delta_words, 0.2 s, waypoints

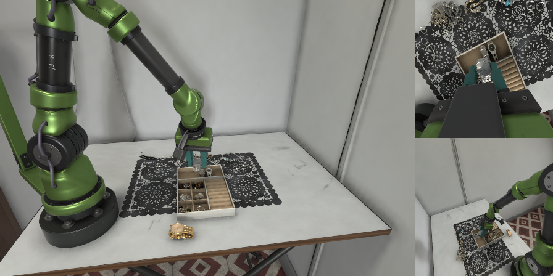R -32 354 582, 5 94 34, 99 0 -15, 32. Camera 1156, 0 43 90, 100 1 0

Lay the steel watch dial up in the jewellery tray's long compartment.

R left 27 down 9 away 18 ccw 13 close 5
